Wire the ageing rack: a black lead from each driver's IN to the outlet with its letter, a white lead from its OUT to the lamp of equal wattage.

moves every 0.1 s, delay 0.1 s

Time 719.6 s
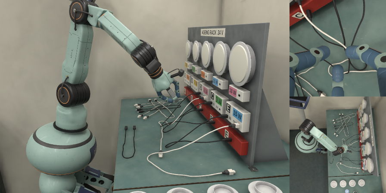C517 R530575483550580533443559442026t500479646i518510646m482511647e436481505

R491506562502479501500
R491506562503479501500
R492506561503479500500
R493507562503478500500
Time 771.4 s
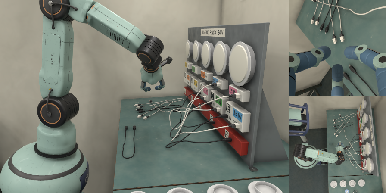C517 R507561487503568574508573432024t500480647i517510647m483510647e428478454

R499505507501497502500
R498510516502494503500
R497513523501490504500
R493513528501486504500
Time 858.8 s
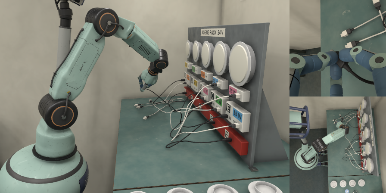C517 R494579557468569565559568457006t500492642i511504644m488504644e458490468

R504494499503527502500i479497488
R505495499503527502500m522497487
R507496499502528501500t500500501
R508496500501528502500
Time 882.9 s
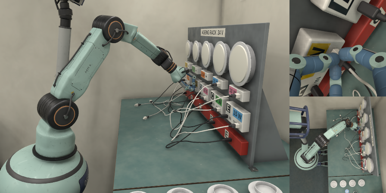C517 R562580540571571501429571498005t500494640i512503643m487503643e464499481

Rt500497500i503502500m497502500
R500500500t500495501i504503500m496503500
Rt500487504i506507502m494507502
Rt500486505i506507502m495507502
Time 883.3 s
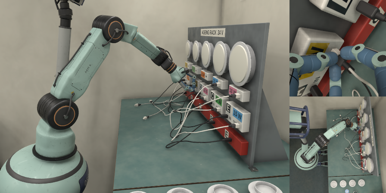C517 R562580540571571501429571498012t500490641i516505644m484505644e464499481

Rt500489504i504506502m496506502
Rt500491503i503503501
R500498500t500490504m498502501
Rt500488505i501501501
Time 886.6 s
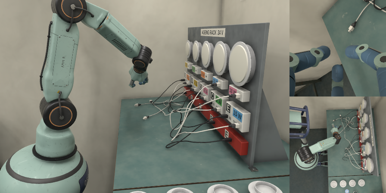C517 R486569541475562575538577449026t500479646i518510647m482510647e443482455

R498509516497472501500
R499510517497473501500
R500511518496473501500
R502512519496473500500
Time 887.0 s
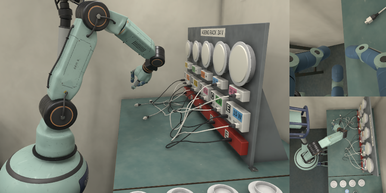C517 R484572547449564558554576463026t500479646i518510647m482510647e455488464

R503513521496473499500
R503514522495473498500
R504515522495475497500
R505515522495477496500
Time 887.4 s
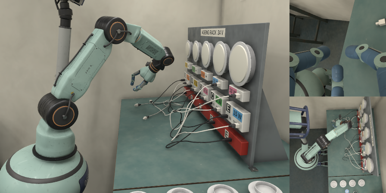C517 R484579556431569523568572485026t500479646i518510647m482510647e470506486

R505514520496481496500
R505514518496486496500
R505513515498491497500
R505512511499496499500
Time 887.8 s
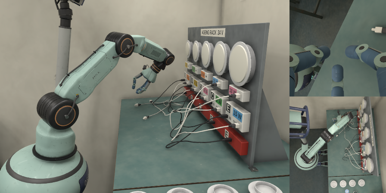C517 R486586564433574500574567500026t500479646i518510647m482510647e473519500

R503507505
hold
hold
R500500500
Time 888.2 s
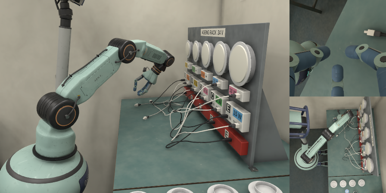C517 R487588566433574498574567501026t500479646i518510647m482510647e474522502

B500501500
B500505500
B500513500
B501521500
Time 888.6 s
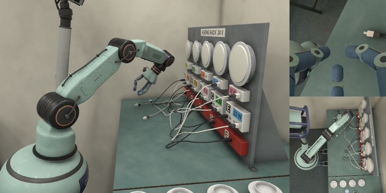C517 R486588567433574499574567501026t500479646i518510647m482510647e473522502

B501525499
B501524499
B501518500
B500509500
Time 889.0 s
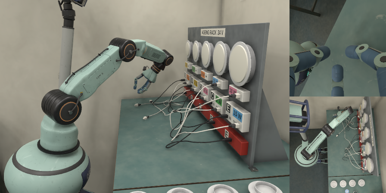C517 R486588579433574499574567501026t500479646i518510647m482510647e473522514

hold
hold
hold
hold
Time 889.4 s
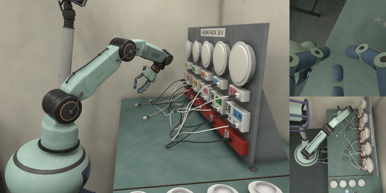C517 R486588578433574499574567501026t500479646i518510647m482510647e473522514

hold
hold
R505506500
R511512501500501500500
R517517501500501499500
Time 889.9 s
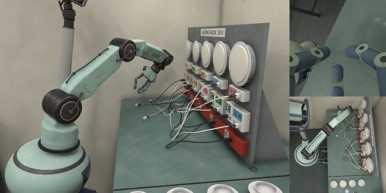C517 R488590579433574499574567500026t500479646i518510647m482510647e474525515

R520518501501500499500
R518520501502500499500
R514521501501500499500
R507518501500499500500
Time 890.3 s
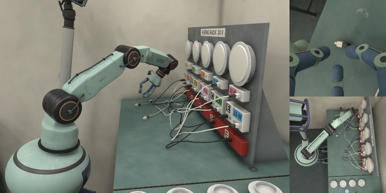C517 R495597579434575500575566501026t500479646i518510647m482510647e478532517

R500513501499499501500
R498507500
R499502500
hold
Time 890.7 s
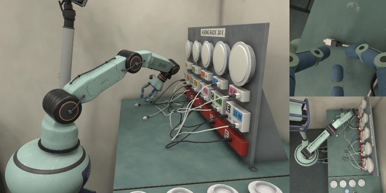C517 R496603579433574499574567501026t500479646i518510647m482510647e479537518

hold
R496503500500497500500t500501500i499500500m501500500
R491505500500493500500
R487507500500491500500
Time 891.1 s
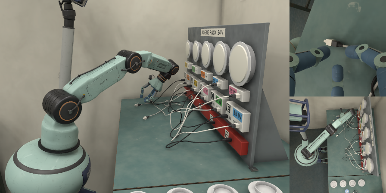C517 R494604579433574496574567505025t500480646i518510647m482510647e479537519

R486507500500491500500
R486507500500492500500
R486507499500493500500
R487506499
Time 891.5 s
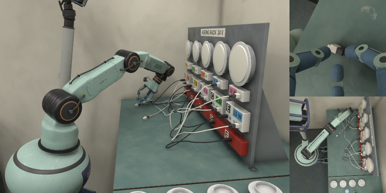C517 R488607579434574488573567514024t500480646i518510647m483510647e476536522

R489506499
R493506499
R497506499
R499505500
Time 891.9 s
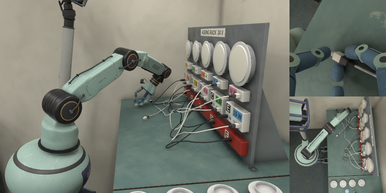C517 R485610578434574487573567515024t500480646i518510647m483510647e475534521

R500504500
hold
Ri500501500m500501500
hold
Ri500502500m499502500
Rt500501500m500502500
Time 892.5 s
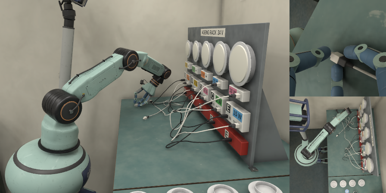C517 R485611578434574487573567515023t500480646i517509646m483509646e475534522

Rt500504498i494498498m506498498
Rt500510496i487494494m513494494
Rt500515493i480490489m520490489
Rt500513493i483490489m517490489
Rt500507497i486493492m515494492
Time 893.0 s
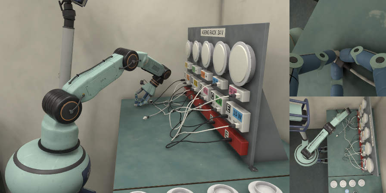C517 R484611578434574487573567515006t500490642i511504643m489504643e475534522

R500500500i485494492m516494492
R500501500t500506498i484494491m517494490
R500502500t500506497
R500503500i483494490m518495489
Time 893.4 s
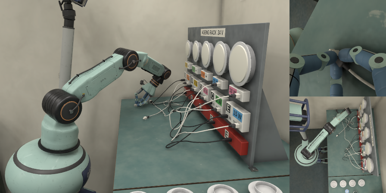C517 R484611578434574487573567515006t500491643i511504643m489504644e475534522

R500504500
Ri483495490
R500505500
hold
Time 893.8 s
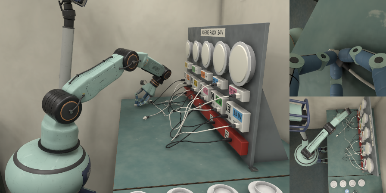C517 R485611578434574487573567515006t500490642i511504643m489504644e475535522

hold
Rm519496489
hold
Ri482496490
hold
R499501500t500506498m520497489
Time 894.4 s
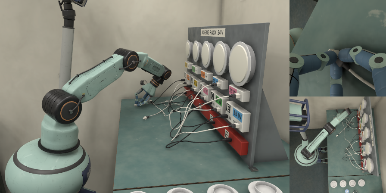C517 R485611578434574487572567515006t500490642i511504643m489504644e475535522

R499497500
R500492500
R501487500t500504498i481495489m520496488
R503484501m521495487
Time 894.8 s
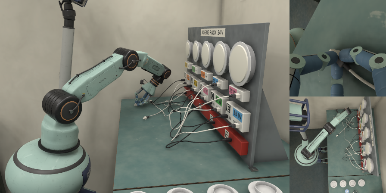C517 R484610578434574487573567515005t500491643i511505644m489505644e475534521

R504483501i481495489
R504484500
R503486500
R502492500t500503499
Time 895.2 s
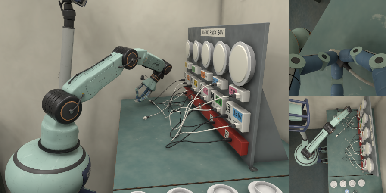C517 R486602578434574487573567515005t500491643i511505644m489505644e475532521

Ri480496488
Rm522496486
hold
R498499500t500502498
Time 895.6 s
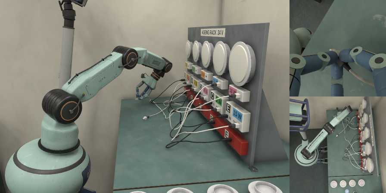C517 R486601578434574487573567515005t500491643i510505644m489505644e475532521

R491496500499498501500
R483491500499497502500t500502499
R476485499500499503500
R472480498500503506500t500502500
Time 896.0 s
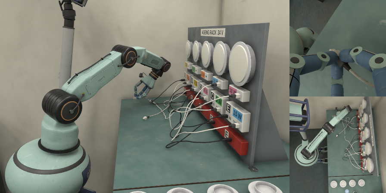C517 R483599578434573485571568516006t500491642i510505644m489505644e473530521

R474478497501511510500i479496488
R480479497502518514500
R489482497502522515500t500501499
R495484497501524515500
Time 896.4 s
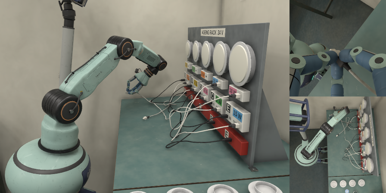C517 R471588577421561500561579504006t500491643i510505644m489505644e471516511

R499486497500524515500
R502488497499524514500
R505490498498524514500t500501500m523497486
R507491498498523514500
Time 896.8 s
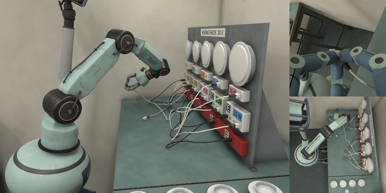C517 R471582577415543530540590483006t500491643i510505644m489505644e472510502

R509491498498524515500
R509491498497524515500i480497488
R510491498497523515500
R511491498497523515500t499500500
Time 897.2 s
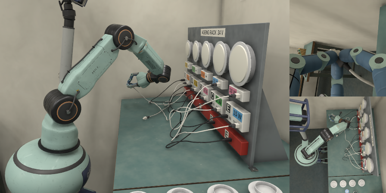C517 R475577577423527558510595469006t500491643i511505644m489505644e472505494

R513492498497523515500i479497488
R513493498497523515500
R515492499497523515500
R516492499497523515500
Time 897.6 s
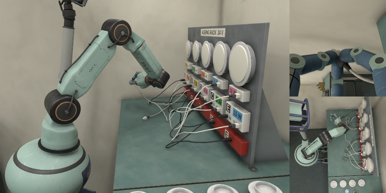C517 R481573577444515581476591467006t500491643i511505644m490505644e469500487

R517492499498523516500
R519492499498523516500
R521492499498522516500
R522492499499522516500t500499501
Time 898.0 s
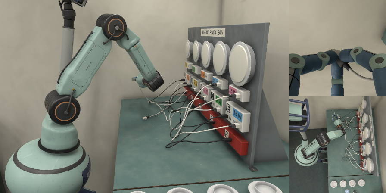C517 R490570577472509596445580476006t500491643i511505644m490505644e464495483

R524492500500523516500
R526492501501523517500i478498488
R528492501502522518500m523496485
R529491500503522517500
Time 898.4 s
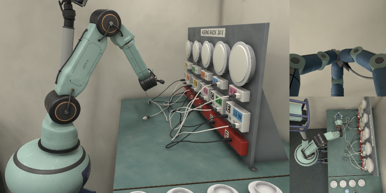C517 R501566578500507600424565496006t500490643i511505644m490505644e461492481

R531491500504521517500i479498488m522496486
R533492501505521518500i479498489
R535492502507521518500i479498488
R536491502508520518500
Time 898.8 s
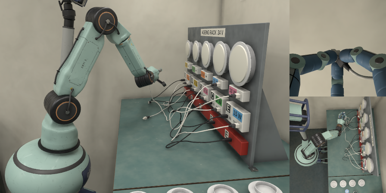C517 R518563578534506594412538529006t500490644i511506644m489505644e457490481

R538491502509519517500m523496485
R540492502511519517500
R541493502512518516500
R541494503511516513500m522496486
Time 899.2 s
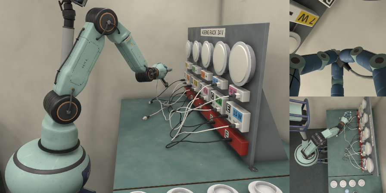C517 R535559579557506582418508557006t500490644i511506644m490505644e458492485

R539494503508512507500
R535496502504507501500
R527498501502504499500
R519499501501503498500
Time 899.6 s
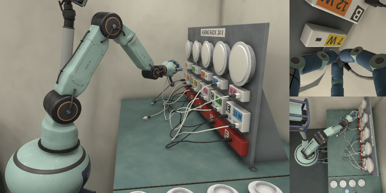C517 R550558580568505573427495568006t500490644i511506644m489505644e462495488

R510499501
hold
hold
R500500500
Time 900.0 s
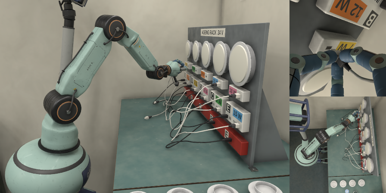C517 R556557581570503571429495570006t500490644i511506644m489505644e465498489

hold
hold
hold
hold
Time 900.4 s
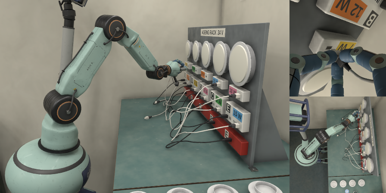C517 R556557581570503571429496570006t500490644i511506644m489505644e465498489

hold
hold
hold
hold
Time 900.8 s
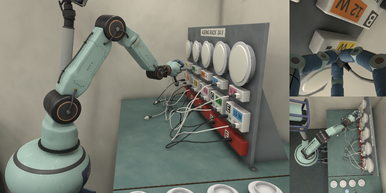C517 R556557581570503571429496570006t500490644i511506644m489505644e465498489

hold
hold
R501499501501500500500
R502498501501501500500
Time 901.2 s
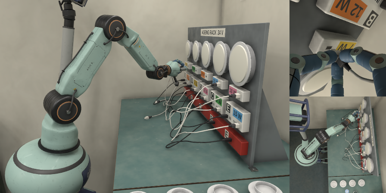C517 R556557581570503571429495570006t500490644i511506644m489505644e465498490

R503498501
R504499500
R505500500
R504501500
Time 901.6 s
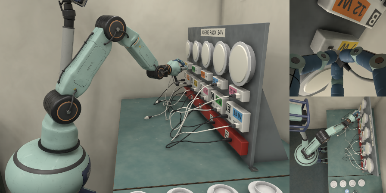C517 R557556581571502571429495571006t500490644i511506644m489505644e465498490

R504501500
R504500500
R503500500
Ri480498489m522496486
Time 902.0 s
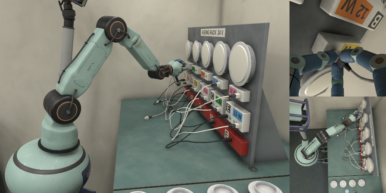C517 R558557581570502571429495570007t500490644i510506644m489506644e466499490

hold
hold
R502500500
hold
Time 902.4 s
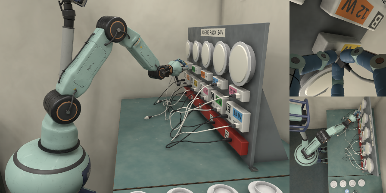C517 R558557581570502571429495570007t500490644i510507644m489506644e466499490

hold
R504501500t500505497i472492480m530490477
R506501500t500506497i471491479m531489476
R508501500t500506497m531489475
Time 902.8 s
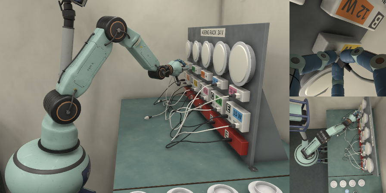C517 R559557581570502571429495570007t500490643i510507644m489506644e466499490

R508502499t500504498i472492481m529491478
R508502500
R508502500
hold
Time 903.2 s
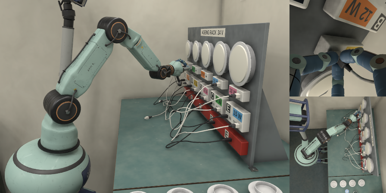C517 R560557581570502571429495570006t500492642i510507644m489507644e467500490

Rt500502499m530491478
hold
hold
Rt500501499i473491481
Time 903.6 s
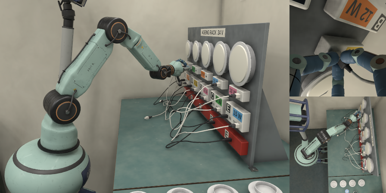C517 R560557581570502571429495570006t500493642i510508643m489507644e467500490

Rt500501500m531491477
Rt499500500i474492482m530491478
R506501500t500498501i475493483m529492479
R503501500i476493484m528493480
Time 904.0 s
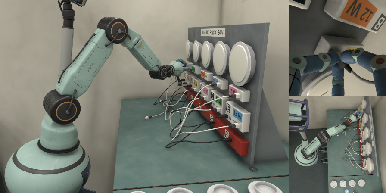C517 R560557581570502572429495570006t500493642i510508643m489507644e467500490

R501501500t500498501i476494485m528493481
R499500500t500498501m527493482
R498500500t500509494i482488488m520488487
Rm519488487
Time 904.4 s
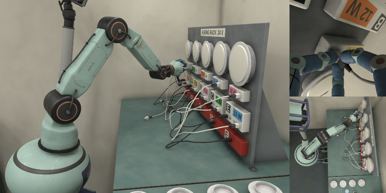C517 R560557581570502571429495570007t500491643i510507644m489507644e467499490

hold
Rt500506496i482491488m520491487
Ri482492488m520492487
Rt500506497
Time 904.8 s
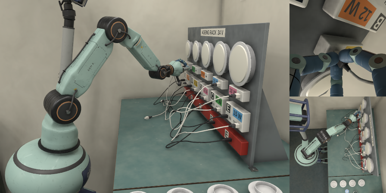C517 R560557581571502571429495571004t500493641i510504643m489504644e466499490

Ri481493488m520493487
Rt500505498i485494491m517494491
Rt500502499i494498497m507498497
Rt500499500i501500500m499500500
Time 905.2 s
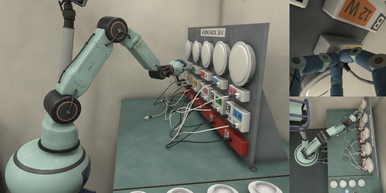C517 R560557581571503571429495571004t500493642i510505643m488505644e466499490

Rt500497500i503501500m498501500
Rt500495500i504502500m496502500
Rt500490502i507505501m494505500
Rt500489503i507505502m494506501
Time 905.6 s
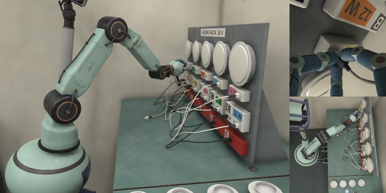C517 R560557581571503571429495571010t500490642i513506644m486506645e466499490

Rt500490504m495505502
R500500499t500490505i503503502
R500500498t500489505
R500500498t500488505i501501501
